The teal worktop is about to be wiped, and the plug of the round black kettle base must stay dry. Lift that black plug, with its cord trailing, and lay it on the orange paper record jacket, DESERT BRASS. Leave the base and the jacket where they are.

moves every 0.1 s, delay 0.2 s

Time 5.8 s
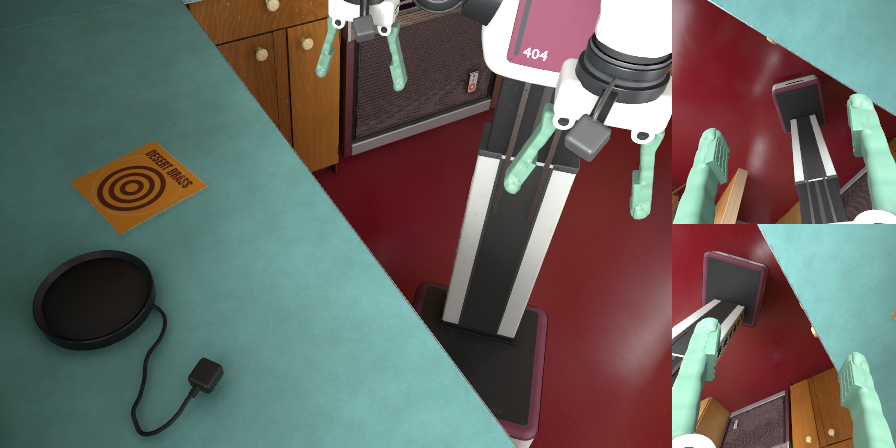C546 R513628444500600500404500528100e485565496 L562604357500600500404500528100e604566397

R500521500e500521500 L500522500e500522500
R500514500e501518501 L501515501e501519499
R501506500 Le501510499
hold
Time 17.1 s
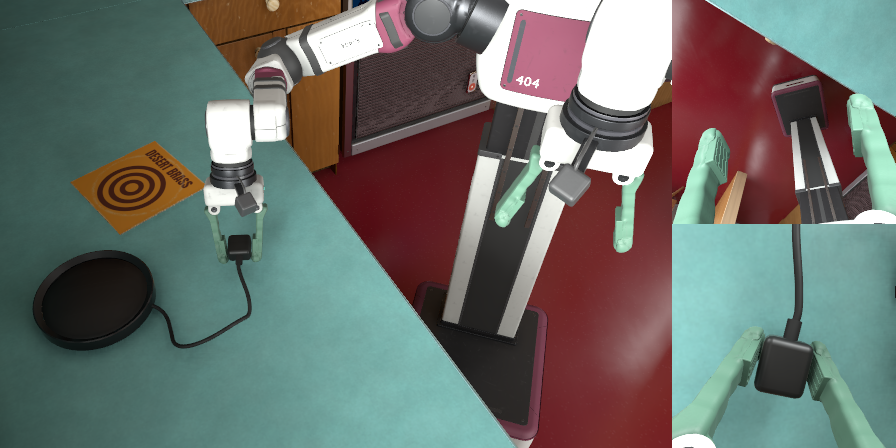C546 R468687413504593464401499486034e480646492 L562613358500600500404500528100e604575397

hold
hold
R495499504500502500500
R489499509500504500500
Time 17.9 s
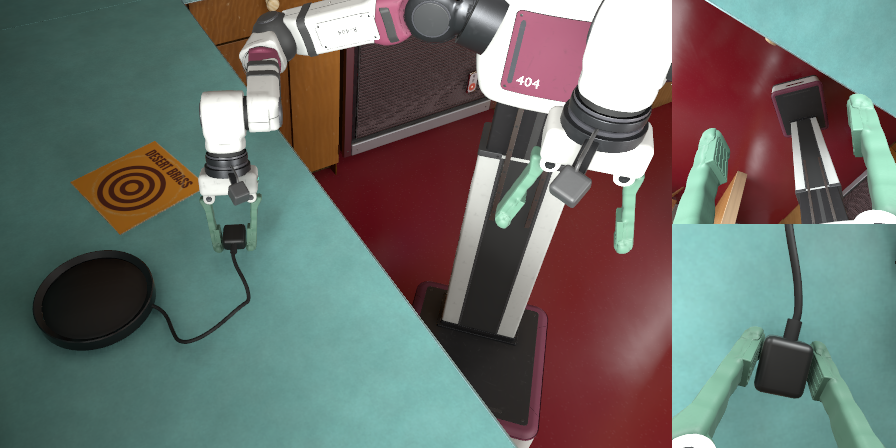C546 R459687420501593464400500495034e477636499 L562613357500600500404500528100e604575397

R464500521500505500500
R464500519
R463499517
R462499515501500501500
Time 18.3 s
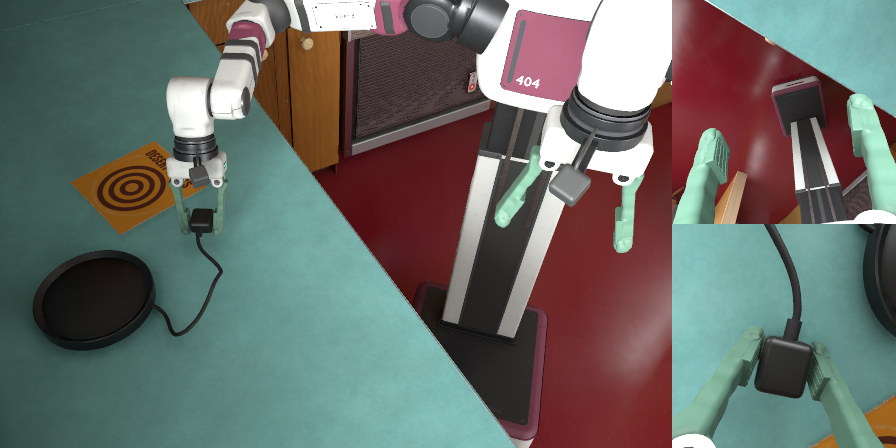C546 R443687429500593464400500501034e475626502 L562613357500600500404500528100e604575397

R462500515
R462500516501501501500
R462500517501505501500
R465500517500510501500
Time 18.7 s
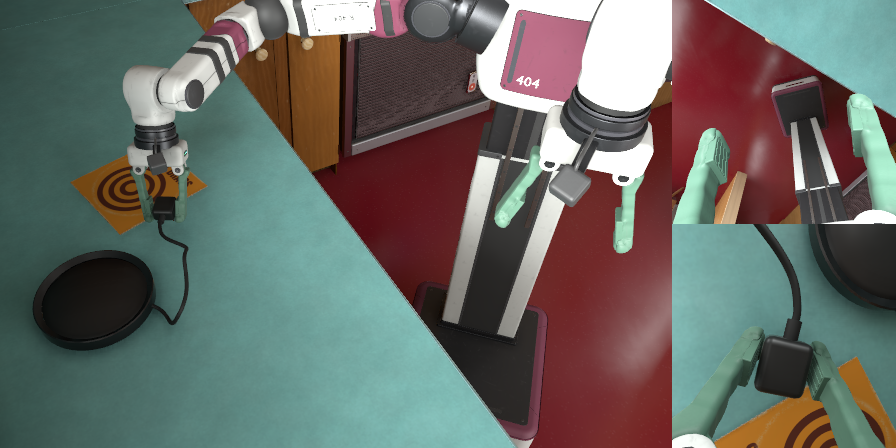C546 R426687436499593464400500502034e474629496 L562613357500600500404500528100e604575397

R469500517500514501500
R474500517501516501500
R479500516501517501500
R483500514501517500500
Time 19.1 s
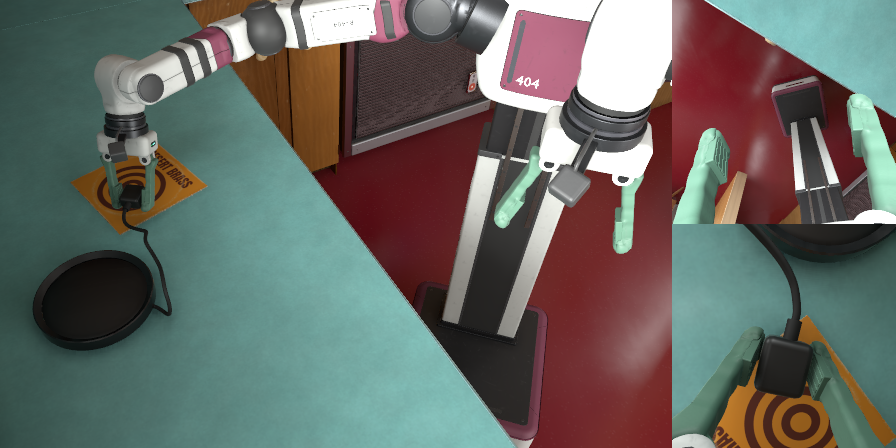C546 R414687442493593465402500519034e474631490 L562613357500600500404500528100e604575397

R486499513500517500500
R489499512500517501500
R490500512501517501500
R491500512500516501500
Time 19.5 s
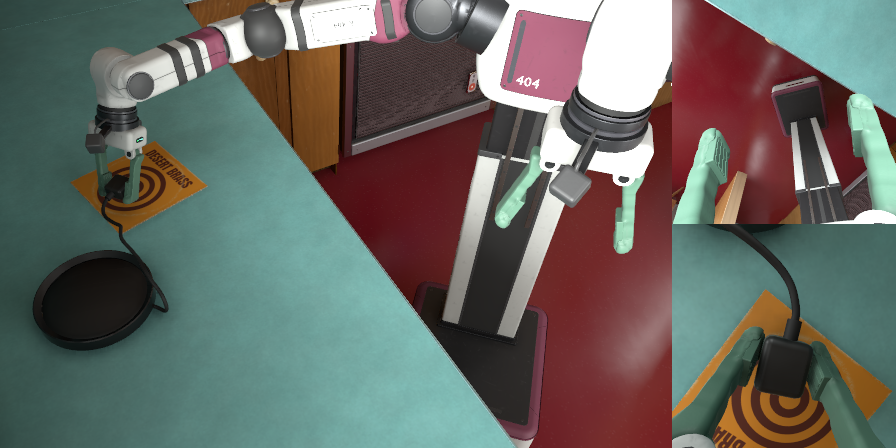C546 R407687448483593469411500546034e474631490 L562613357500600500404500528100e604575397

R493500511500515500500
R495499509500512500500
R496499506500509500500
R498500504500506500500
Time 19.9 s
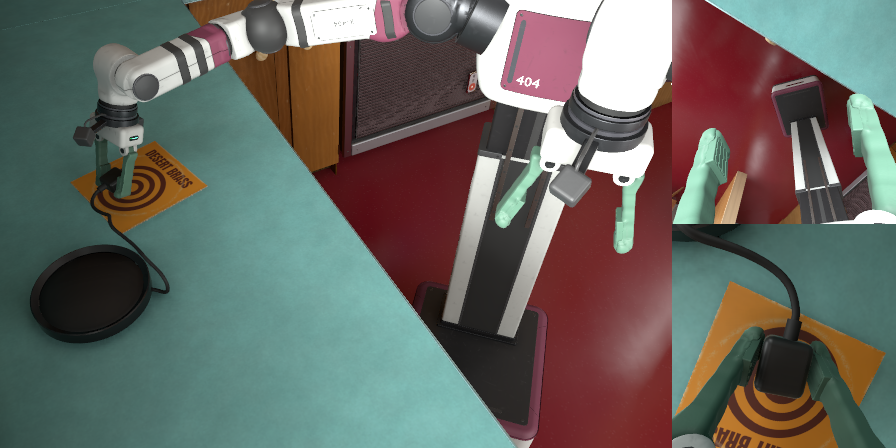C546 R405687452478593472421500562034e474630493 L562613357500600500404500528100e604575397

hold
R500499500
R500499500
hold
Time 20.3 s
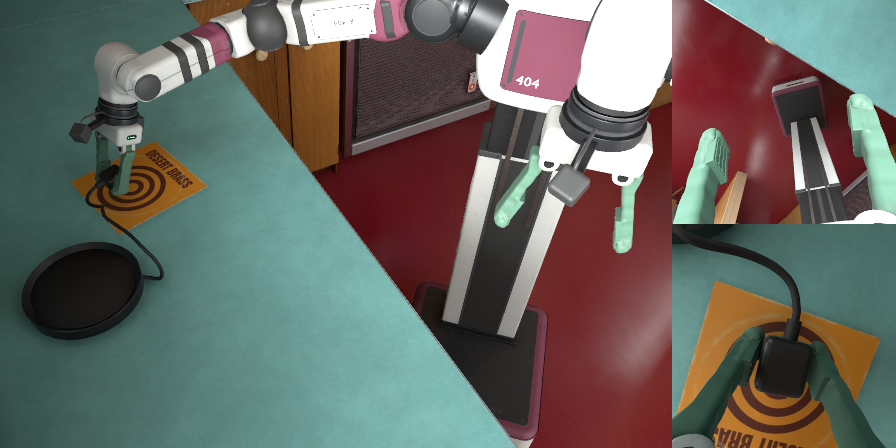C546 R404687453476593473425500566034e474630493 L562613358500600500404500529100e604575397

R501500500500501500500
R505499498499501499500
R511498496499501497500
R520498495498501495500
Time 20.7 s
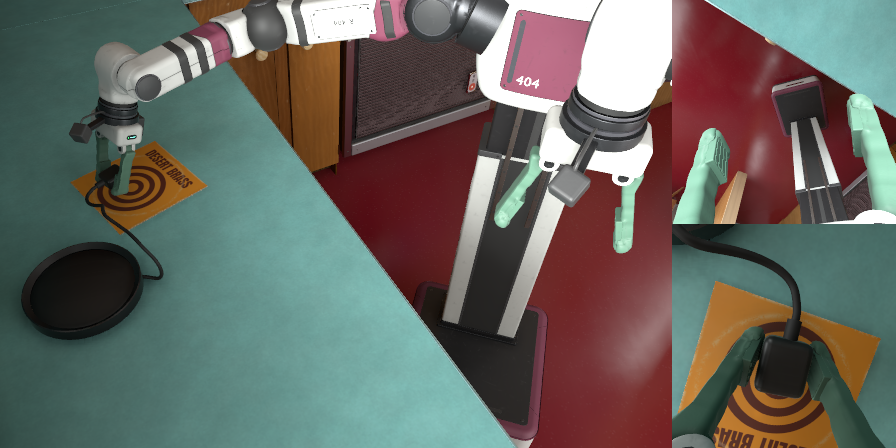C546 R406687452477593473425501567034e474630494 L562613357500600500404500528100e604575397

R528499496496499493500
R531501503496494492500
R529503510496489493500
R523505515498485494500
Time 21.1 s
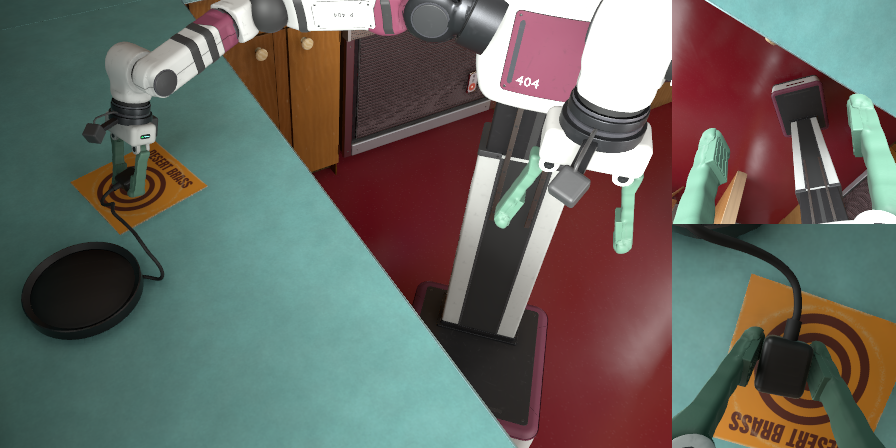C546 R416687452486594469424510564034e475622502 L562613357500600500404500528100e604575397

R517505517501483495500
R513504517503483496500
R510503516505483497500
R509501514506484498500
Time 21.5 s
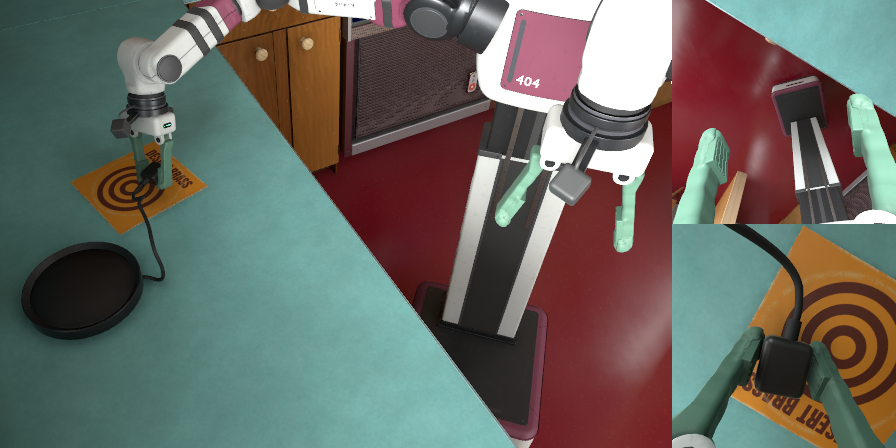C546 R424690459500595467412516544034e476617505 L562613358500600500404500528100e604575397

R508500513507484499500
R507500512509484500500
R506500510510485501500
R505500508510486502500
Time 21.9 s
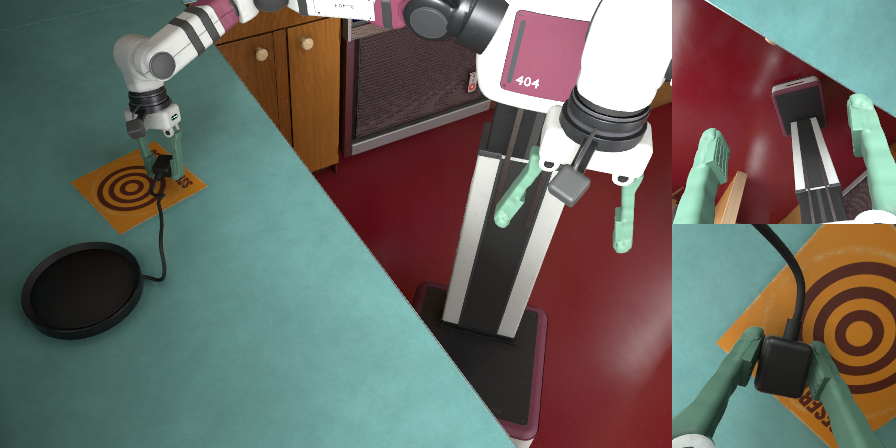C546 R427690465509598481403513520034e475619504 L562613358500600500404500528100e604575397

R504500507511486503500
R504501506511487504500
R504501504511487504500
R504501504511487505500
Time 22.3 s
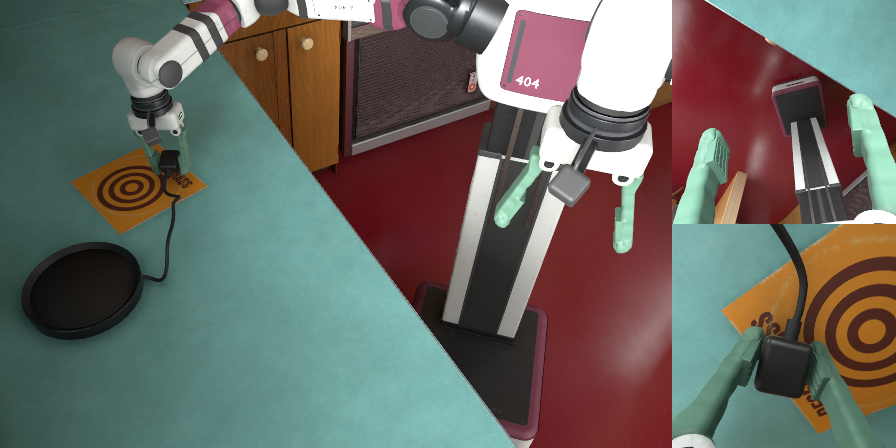C546 R429691468506600499400506501034e475620504 L562613357500600500404500528100e604575397

R503500503511487506500
R503499503511488506500
R503498501511488507500
R503497501511488507500
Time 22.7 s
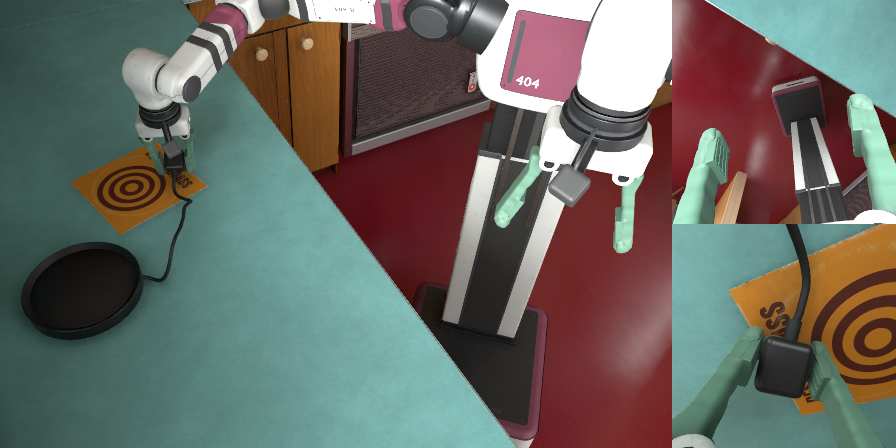C546 R430691470495599516402498482034e476622504 L562613357500600500404500528100e604575397

R502497501510488508500
R501497500509487508500
R502497499509487508500
R502496499509488509500
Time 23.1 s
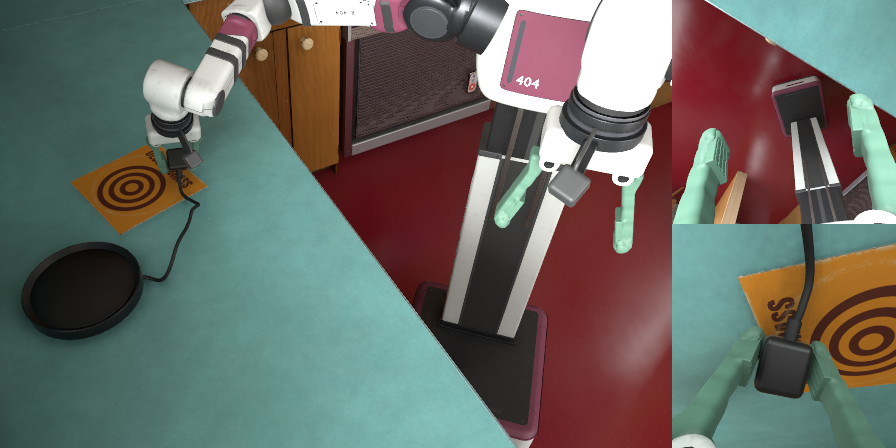C546 R431689469479594527408490462034e476626505 L562613357500600500404500528100e604575397

R502496498508487510500
R501497497508487510500
R501497497507487509500
R501497495505485509500
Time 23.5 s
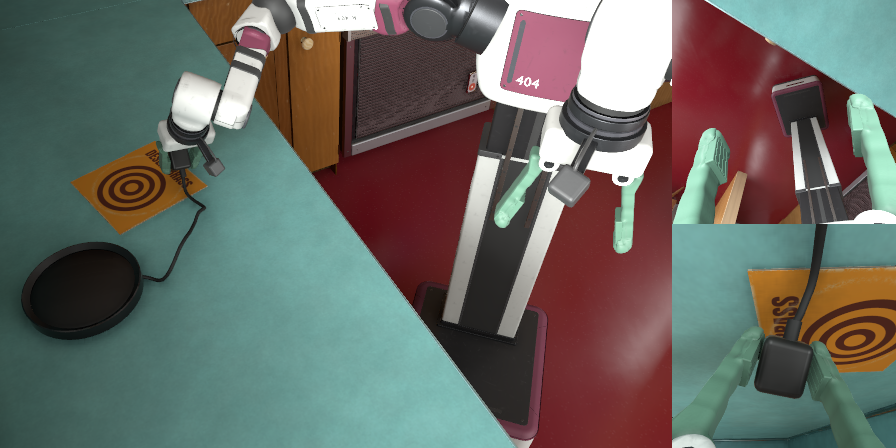C546 R431688468459586532419483444034e478632507 L562613357500600500404500528100e604575397

R501497495504484508500
R500498493500484504500
R500499492497484500500
R500501493494486494500
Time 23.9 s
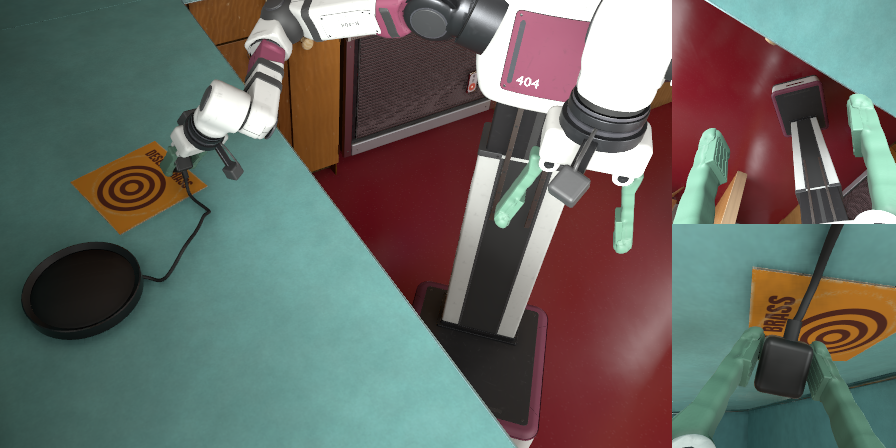C546 R431687465445581522437478426034e481635511 L562613357500600500404500528100e604575397

R500502494493490489500
R500502494493493486500e491429484
R500503494493494485500e494429469
R502504493493495484500e497452470
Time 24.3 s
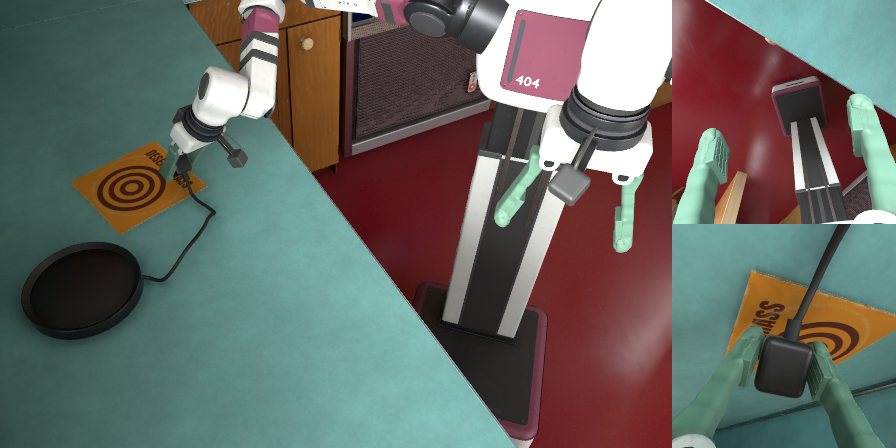C546 R431688463457590507445480419034e477611510 L562613358500600500404500529100e604576397

R500502494493497485500e499479481
R497500496493497486500e499509503
R498502497494497485500e499530515
R501504498494497484500 Le500503499
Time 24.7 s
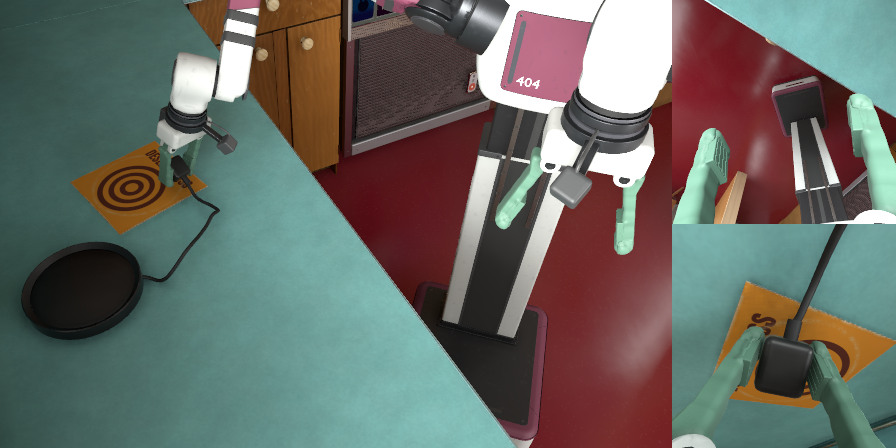C546 R431689461479598496445484418034e477600503 L562613357500600500404500528100e604575397

R501504497495497484500
R501503496495498484500
R502503496495498484500
R501502497496498485500
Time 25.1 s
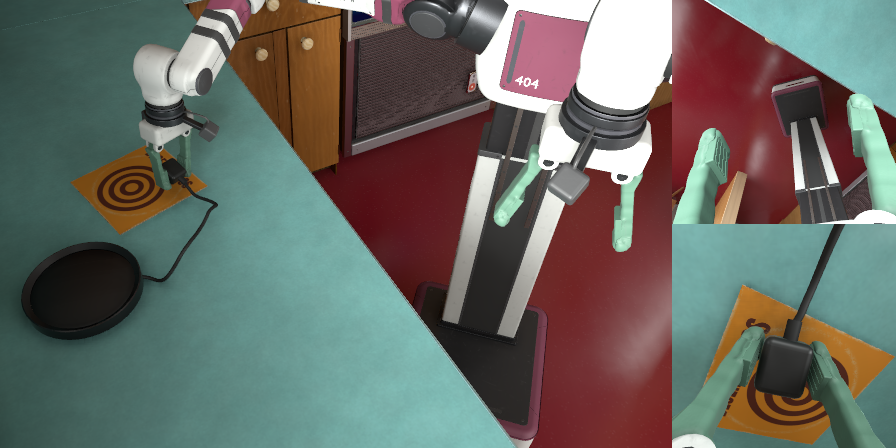C546 R431690460501599488445490417034e475616505 L562613358500600500404500529100e604576397

R500502498496498486500
R500503498496498488500
R501505499498498490500
R501505499499499493500
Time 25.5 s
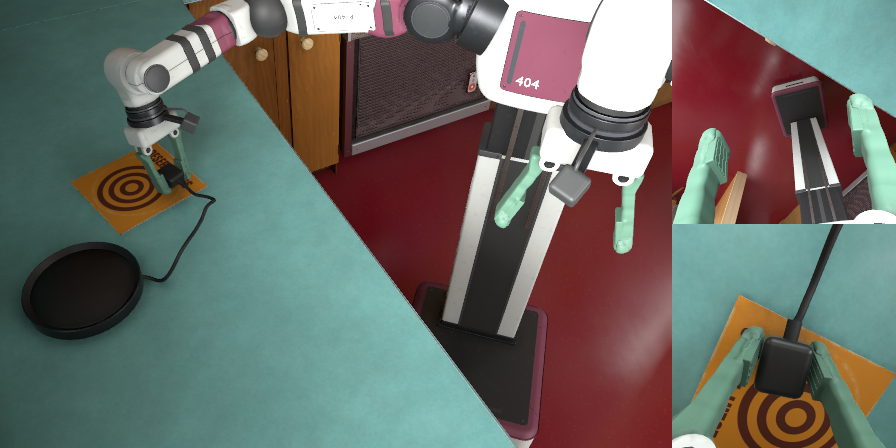C546 R431691458523596481446497416034e474629495 L562613357500600500404500528100e604576397

R501504499500500496500
R501501501500500499500
hold
hold
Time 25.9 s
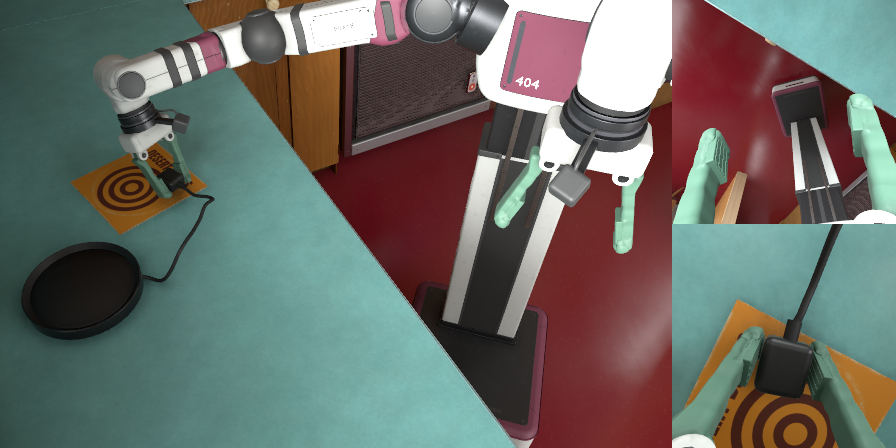C546 R431693458530593480446500416034e474632487 L562613357500600500404500528100e604576397

R499501501
hold
hold
R500502500500500500510
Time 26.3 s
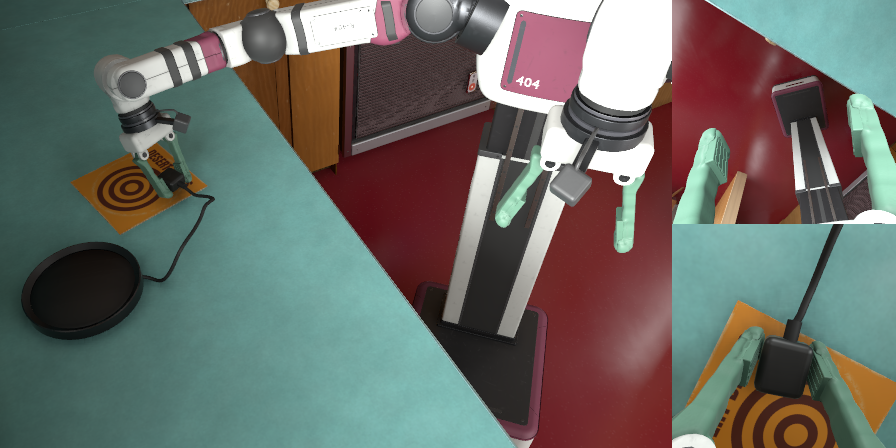C546 R431693458530593480446499416034e474632487 L562613357500600500404500528100e604576397

R500502500500500500505
hold
R499501501
hold
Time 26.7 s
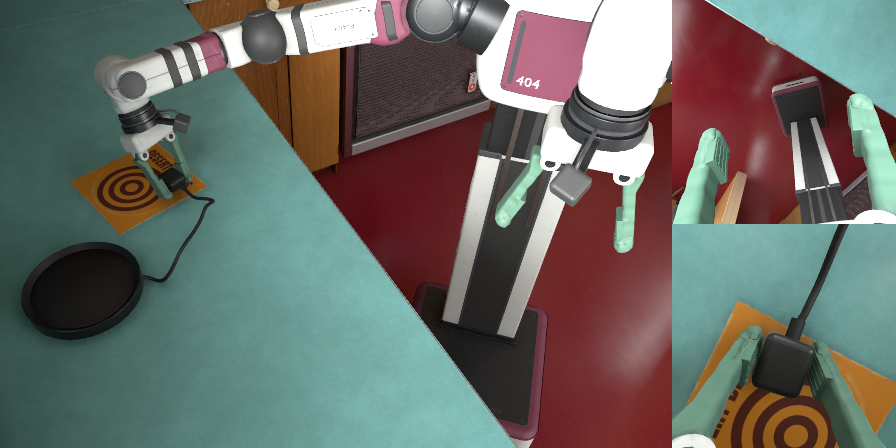C546 R431693458530593480446499416042e474633487 L562613358500600500404500529100e604576397

hold
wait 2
R500499500500500500504
hold
R500500500500500500508
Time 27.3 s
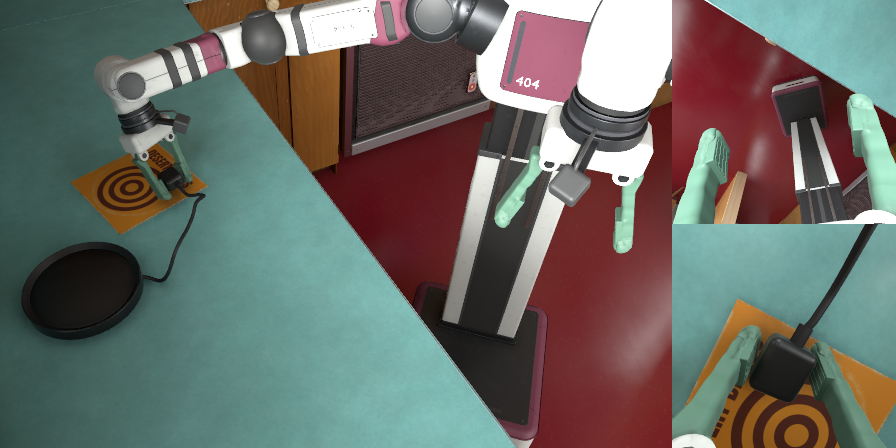C546 R431693458530593480446499416040e474633486 L562613358500600500404500528100e604576397

hold
hold
hold
R501499500500500500504
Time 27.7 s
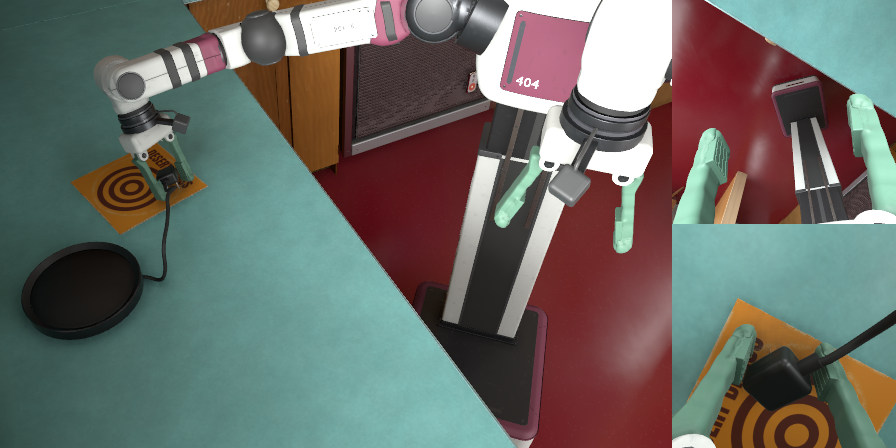C546 R431693458530593480446500416048e474633486 L562613357500600500404500528100e604576397

hold
hold
R500500500
hold
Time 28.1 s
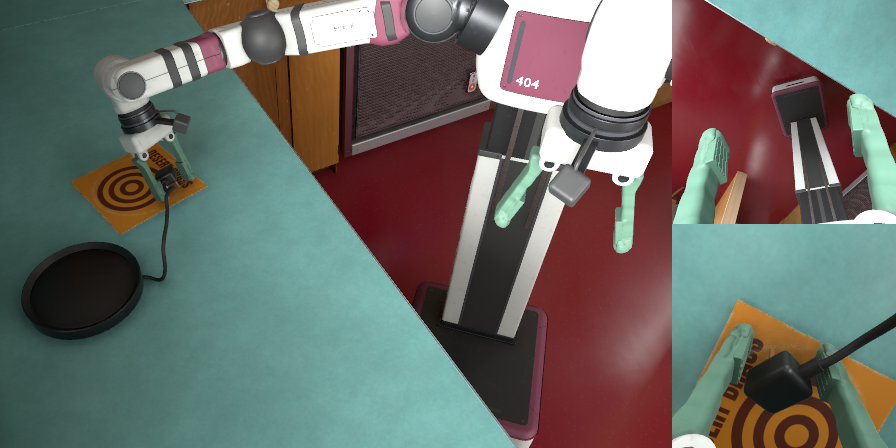C546 R431693458530593480446500416052e474632487 L562613358500600500404500528100e604576397

hold
hold
R500500500500500500505
hold
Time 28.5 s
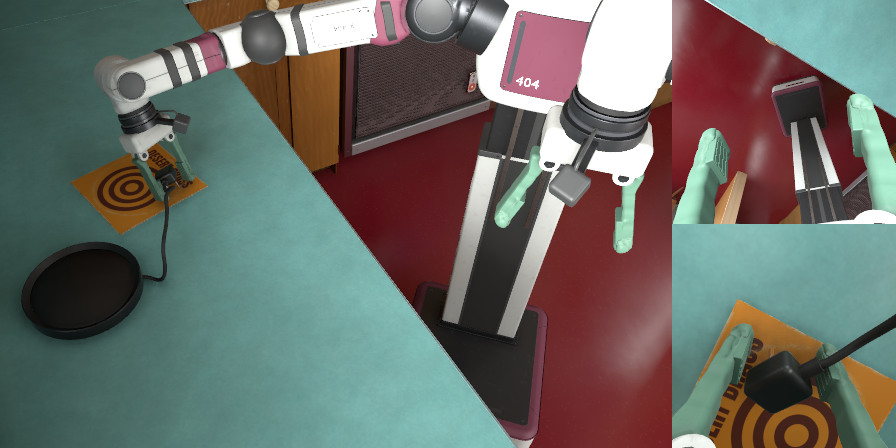C546 R431693458530593480446500416052e474633486 L562613357500600500404500528100e604576397

hold
hold
hold
hold
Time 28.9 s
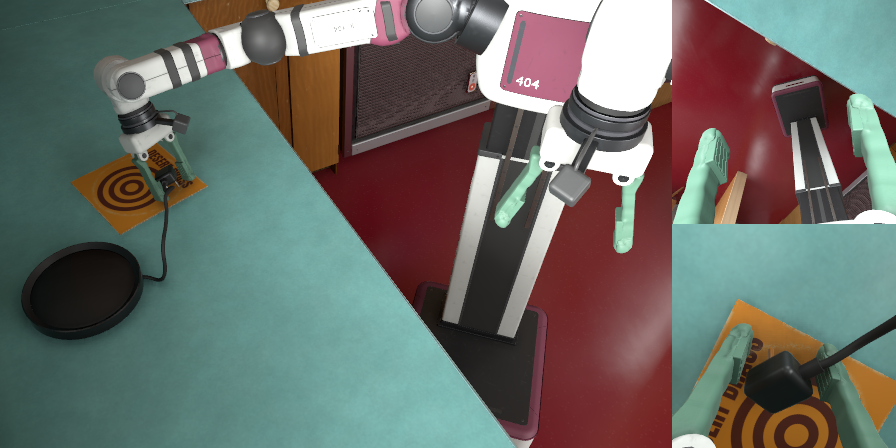C546 R431693458530593480446500416057e474633486 L562613357500600500404500528100e604576397

R501499500500500500505
hold
hold
R500500500
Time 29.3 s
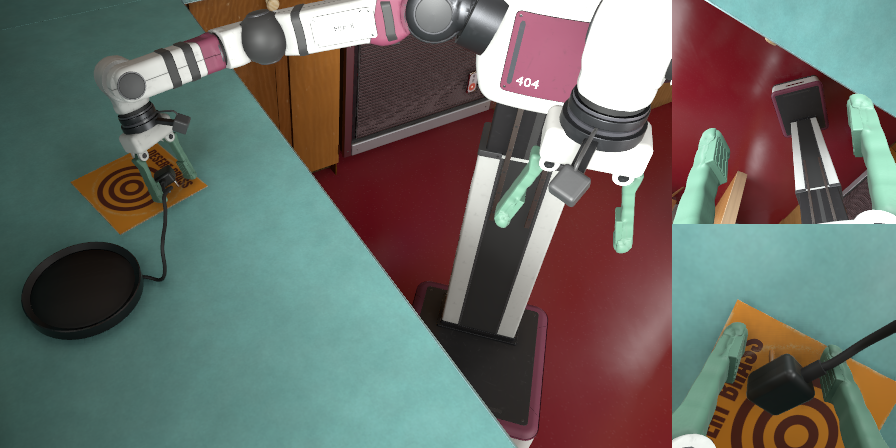C546 R431693458530593480446500416062e474632487 L562613358500600500404500528100e604576397

R500500500500500500506
R500500500
hold
hold
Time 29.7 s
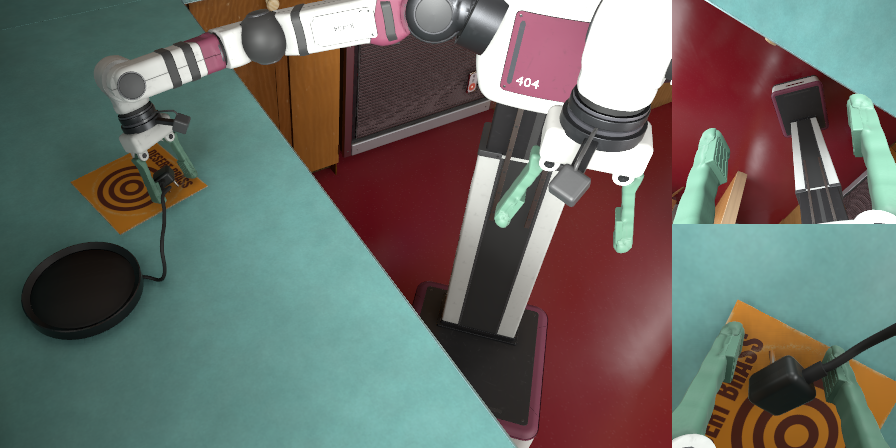C546 R431693458530593480446500416068e474633486 L562613357500600500404500528100e604576397

R500500500500500500507
hold
hold
hold
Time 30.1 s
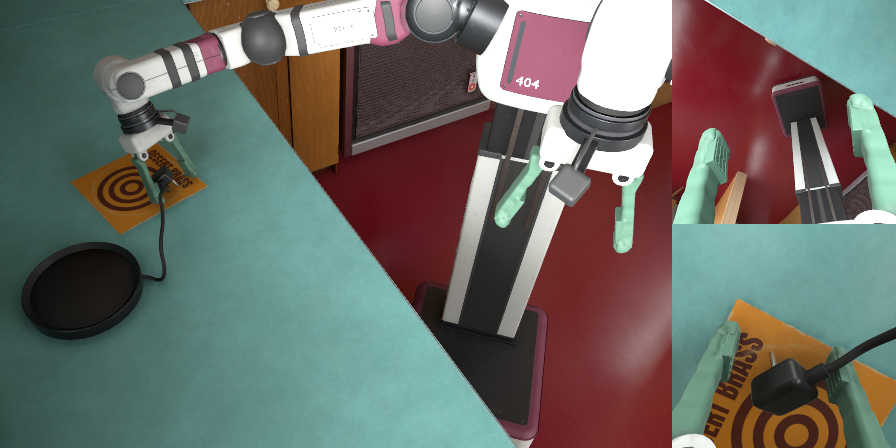C546 R431693458530593480446500416075e474633486 L562613358500600500404500528100e604576397

hold
hold
R501499500500500500509
hold
hold
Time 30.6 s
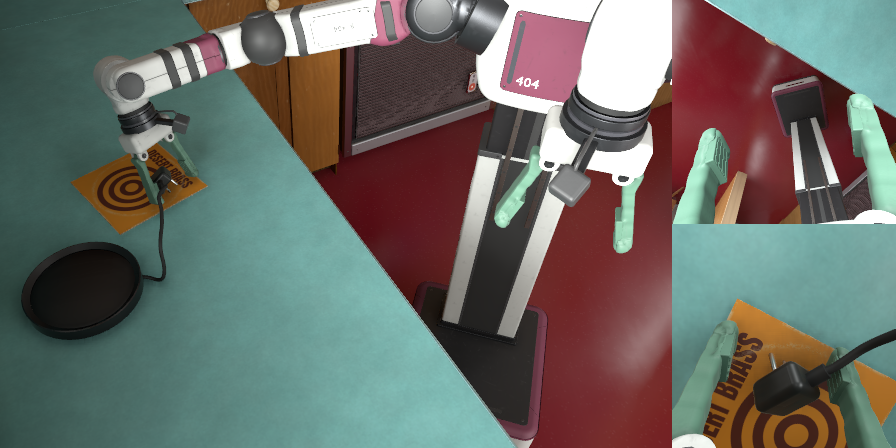C546 R431693458530593480446500416075e474633486 L562613357500600500404500528100e604576397

R500500500
hold
hold
R500500501500500501508
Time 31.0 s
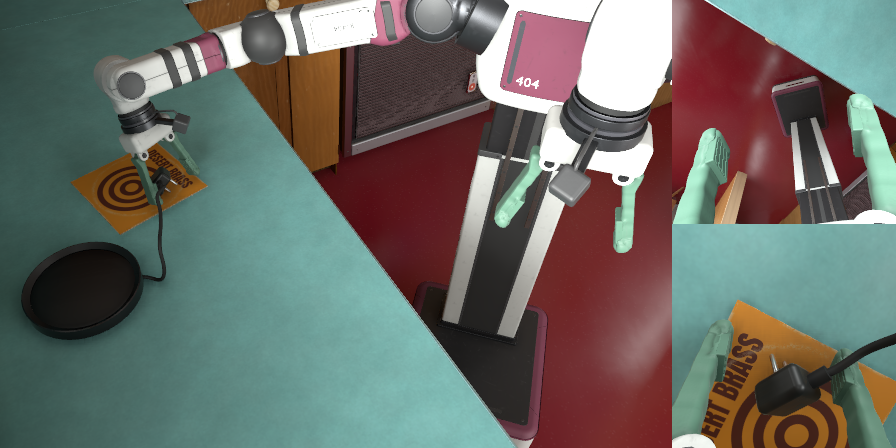C546 R431693458530593480446500416084e474633486 L562613357500600500404500528100e604576397

R499499501
R498497502501500500511
R497496503
R496495503501500501500
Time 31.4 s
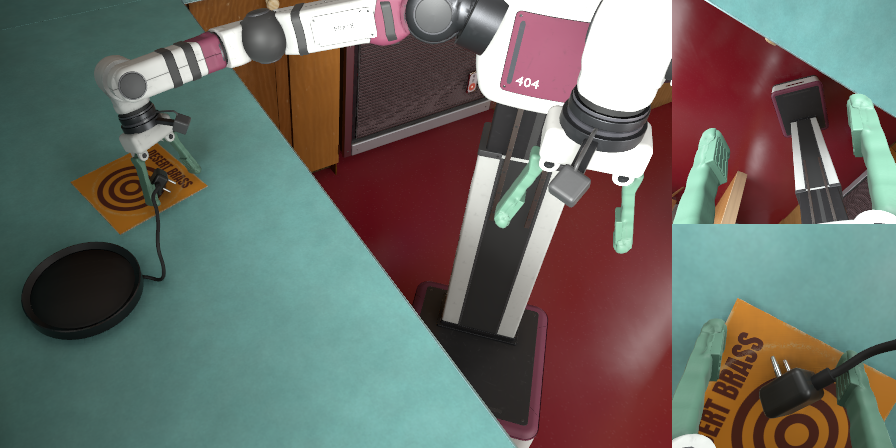C546 R431693458529594480446499416094e474632486 L562613358500600500404500528100e604576397

R495494503502499501500
R494492504502499501500
R494491504502500501500
R494489504503500501500
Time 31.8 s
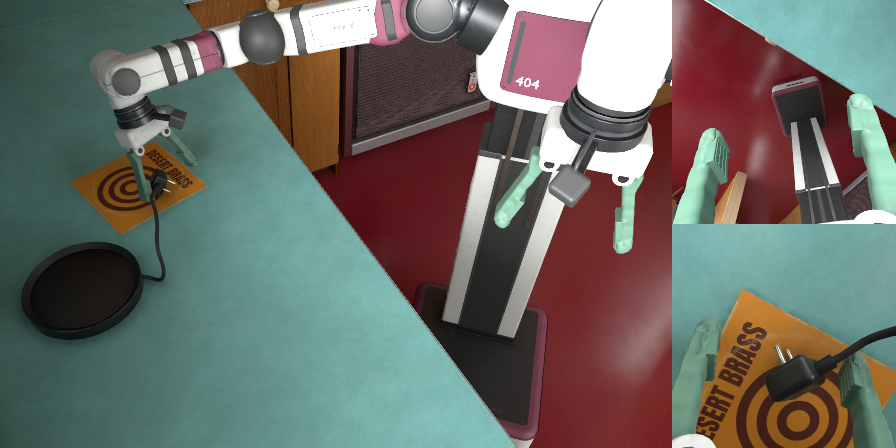C546 R428690460529594483447501415099e473631482 L562613357500600500404500528100e604576397

R495487504503500502500
R495483504503500502500
R494478505504500502500
R494474505505500502500
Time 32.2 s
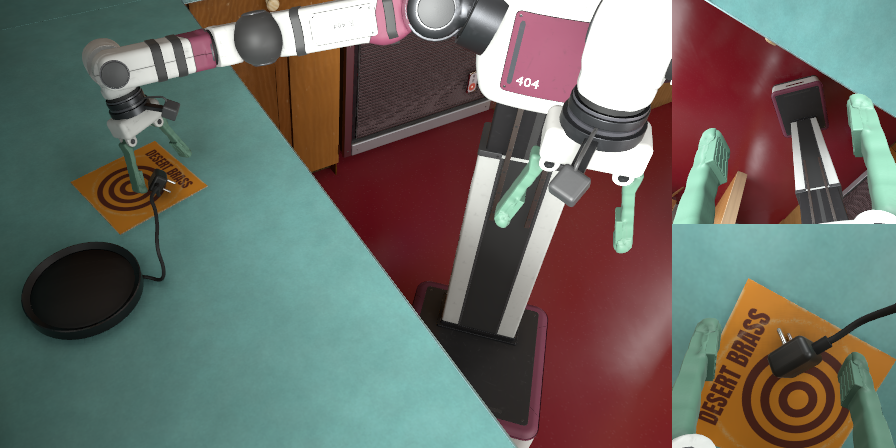C546 R425684462526596487446503416099e472628481 L562613357500600500404500528100e604576397

R495471504506500503500
R496472503505500503500
R497477503504500502500
R498485502
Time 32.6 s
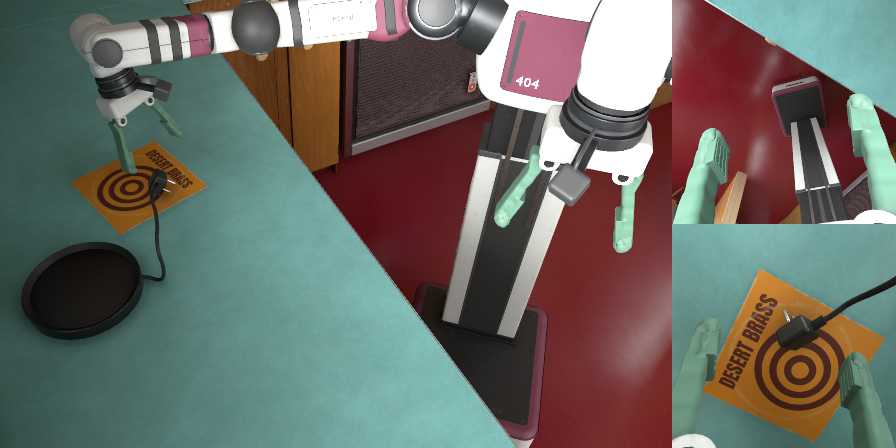C546 R423674463522597494446507416099e472622481 L562613357500600500404500528100e604576397

R499494501501500500500
hold
R500501500
hold
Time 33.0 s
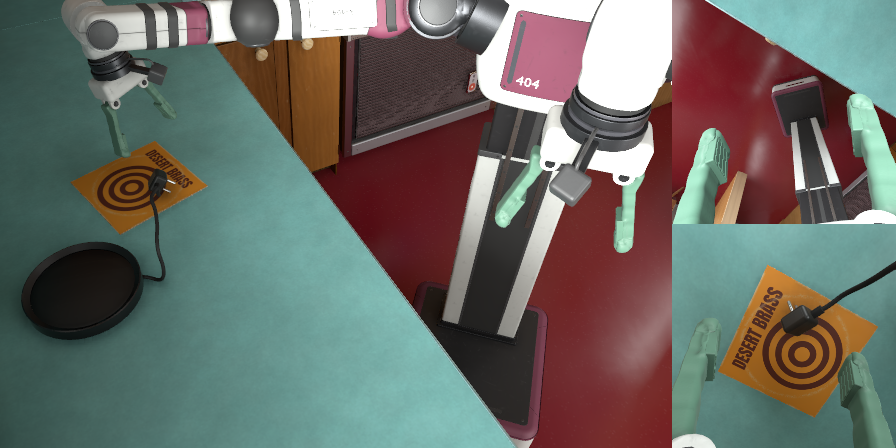C546 R422668464521598496446509416099e471620479 L562613357500600500404500528100e604576397

hold
hold
hold
hold
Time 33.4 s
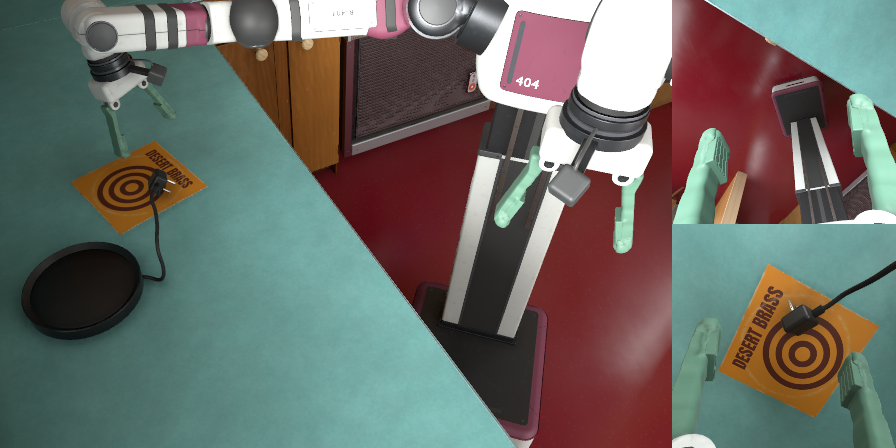C546 R422668464521598497446509416099e471620478 L562613358500600500404500528100e604576397

hold
hold
hold
hold
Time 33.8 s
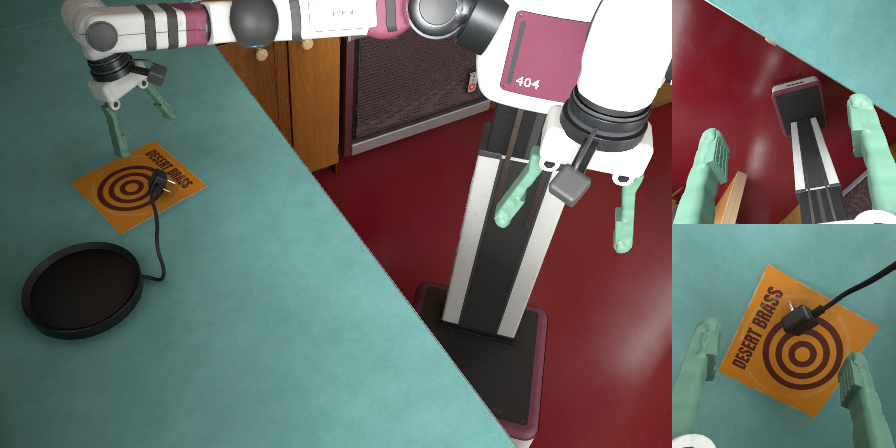C546 R422669464521598497446509416099e471620478 L562613357500600500404500528100e604576397

hold
hold
hold
hold
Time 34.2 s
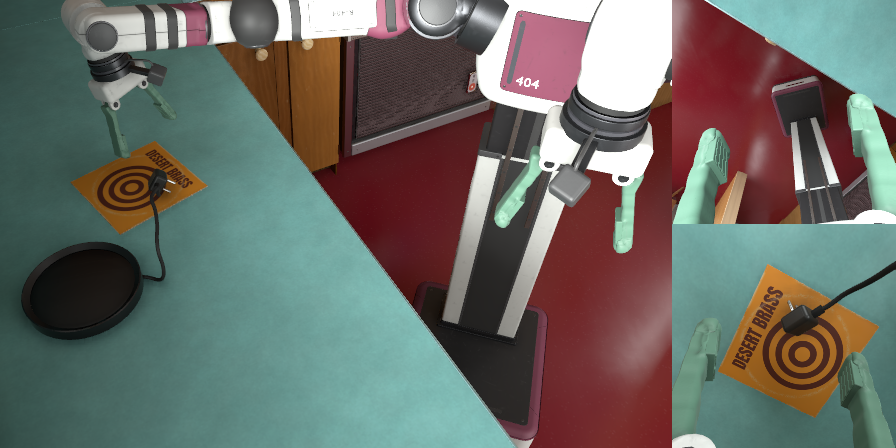C546 R422669464521598497446509416099e471620478 L562613357500600500404500528100e604576397

done
